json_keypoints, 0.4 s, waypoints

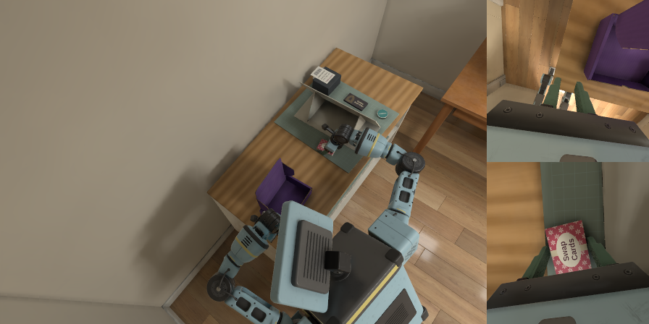R 566 -488 24, 33 8 -94, 24 -97 0, 72. L 417 40 152, 0 0 -100, 18 -98 0, 28. Base. Camera 122 207 1562, 41 -20 -89, -68 -72 -16
{"right": {"points": [526.2, -498.1, 136.3, 555.4, -443.4, 23.7, 577.4, -533.2, 23.7]}, "left": {"points": [416.6, 40.1, 271.6, 421.1, 16.1, 151.7, 412.5, 63.1, 151.5]}, "base": [0.0, 0.0, 0.000]}

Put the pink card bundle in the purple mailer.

{"right": {"points": [526.7, -499.4, 134.5, 556.6, -448.2, 22.0, 576.6, -530.1, 21.7]}, "left": {"points": [417.0, 39.7, 271.6, 421.4, 15.9, 151.7, 412.8, 62.8, 151.5]}}
